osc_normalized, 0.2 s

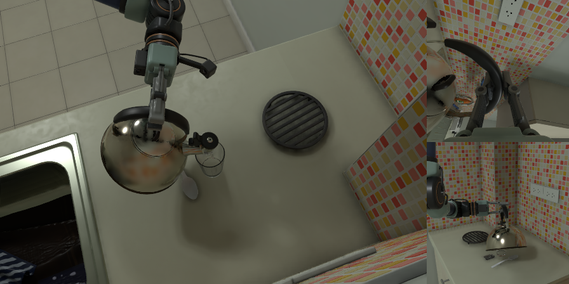R 293 41 1158, 94 -34 0, 11 30 95, 15. Base. Camera 589 70 1680, -39 9 -92, 33 94 -5

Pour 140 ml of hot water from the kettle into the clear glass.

[0.001, 0.006, 0.001, -0.005, 0.002, 0.000, 1.00, 0.000, 0.000, 0.000]
